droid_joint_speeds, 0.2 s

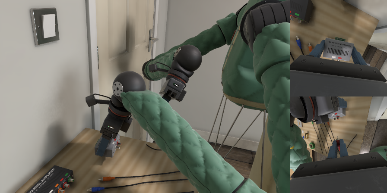R joints 57 -8 -86 121 -148 93 -79, 361 397 135, 29 53 -80, 31 -84 -44, 10. L joints -20 51 18 138 -131 94 35, 495 478 56, 35 1 -94, 14 -99 4, 79. Torso joints 659. Camera 223 994 473, 26 -88 -41, -95 -31 5

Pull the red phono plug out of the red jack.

[0.29, -0.16, -0.31, -0.02, 0.19, 0.12, 0.07, 1.00, -0.08, -0.03, -0.14, -0.05, -0.26, -0.15, -0.10, 0.37, 0.001]
